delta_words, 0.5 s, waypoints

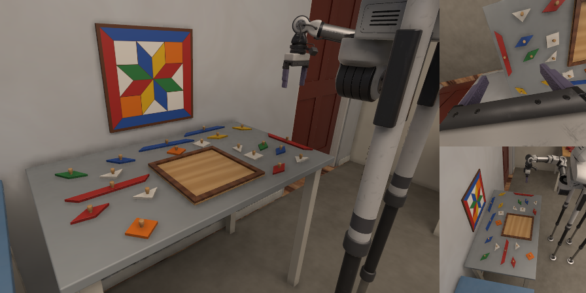R 317 162 1111, 0 100 0, -78 0 -63, 110. Base. Camera 449, 1 38 92, 100 -3 0

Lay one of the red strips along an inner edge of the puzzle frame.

R right 6 down 78 away 13 cw 22 close 40 B500500500
